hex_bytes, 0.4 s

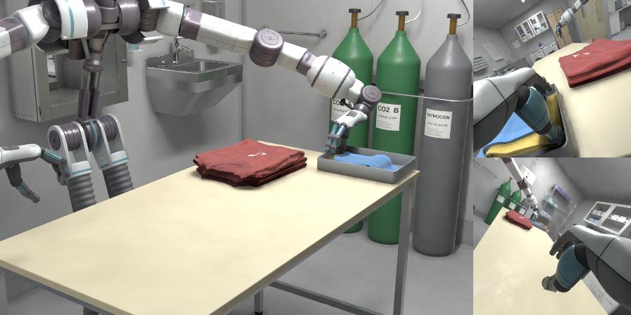R -488 581 1642, 44 87 23, 77 -50 41, 60, tips 21 18 153, 30 98 155, 6 98 155. L 375 712 2426, -28 94 -20, 48 32 82, 112, tips 21 8 153, 30 -124 155, 6 -124 155. Base. Camera 764, 0 29 96, 100 0 0

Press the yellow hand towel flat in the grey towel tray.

8008008008008008007EE80080080080080080080080080080F7ED7D68008008000E7800800800800800800800800800800800800
